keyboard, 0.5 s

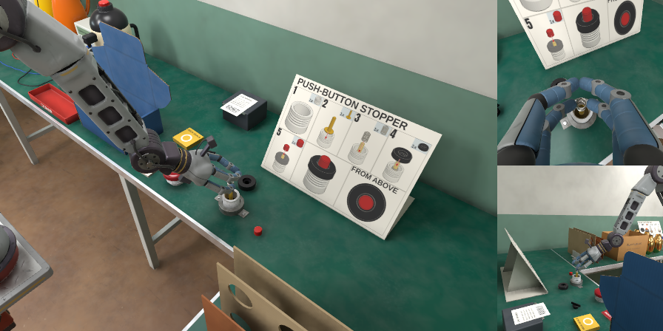R -43 697 686, 73 62 29, 37 0 -93, 0, tips 18 -7 146, 18 6 146, -18 17 146, -18 -14 146. Base. Camera 811, 0 69 72, 100 0 0

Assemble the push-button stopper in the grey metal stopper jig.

> f11
